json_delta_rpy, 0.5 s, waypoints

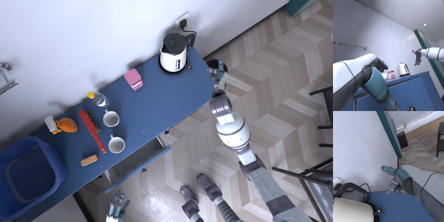R 771 -421 932, 83 8 -55, -5 -97 -22, 0, tips 81 107 104, 24 70 156, 8 55 93. L 450 343 807, 44 -77 -46, -50 21 -84, 119, tips 21 14 152, 30 -130 154, 6 -130 154. Camera 601 -46 1855, 12 -8 -99, -56 -83 0

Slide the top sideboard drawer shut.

{"right": {"position": {"x": 0.0, "y": 0.1, "z": -0.2}, "thumb": {"thumb_x": -47.0, "thumb_y": -56.0, "thumb_z": -7.4}, "index": {"index_x": -1.2, "index_y": 0.2, "index_z": -0.7}, "middle": {"middle_x": 0.1, "middle_y": -0.3, "middle_z": 0.7}}, "left": {"position": {"x": -26.4, "y": -2.1, "z": -123.2}, "rotation": {"roll": 7.2, "pitch": -1.9, "yaw": 6.0}, "thumb": {"thumb_x": 0.0, "thumb_y": -0.1, "thumb_z": 0.0}, "index": {"index_x": 0.0, "index_y": 0.1, "index_z": 0.0}, "middle": {"middle_x": 0.0, "middle_y": 0.1, "middle_z": 0.0}}}
